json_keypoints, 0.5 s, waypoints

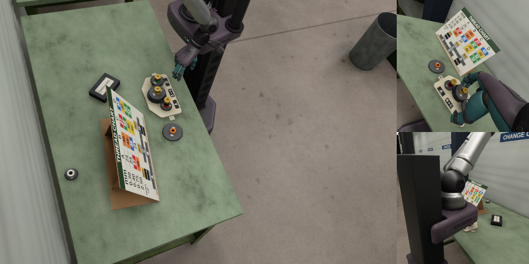R 240 203 187, 0 0 -100, 99 14 0, 75, tips 15 2 125, 24 92 126, 6 92 125, -10 40 66, -21 39 60. Base. Camera 902 836 1335, -41 -28 -87, -78 59 18
{"arm": {"points": [240.1, 202.4, 306.9, 193.2, 196.1, 186.9, 287.4, 209.8, 187.0], "thumb": [14.6, 1.7, 124.9], "index": [24.0, 91.9, 125.7], "middle": [6.4, 92.1, 125.4], "ring": [-10.0, 40.2, 66.0], "little": [-21.2, 39.0, 59.8]}, "base": [0.0, 0.0, 0.000]}

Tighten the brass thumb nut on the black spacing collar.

{"arm": {"points": [239.9, 201.5, 307.4, 192.1, 194.9, 187.6, 286.9, 208.7, 187.3], "thumb": [14.7, 1.9, 124.9], "index": [23.7, 92.6, 125.3], "middle": [6.4, 92.3, 125.5], "ring": [-10.1, 40.2, 66.2], "little": [-21.0, 39.0, 59.8]}, "base": [0.1, 0.3, 0.000]}
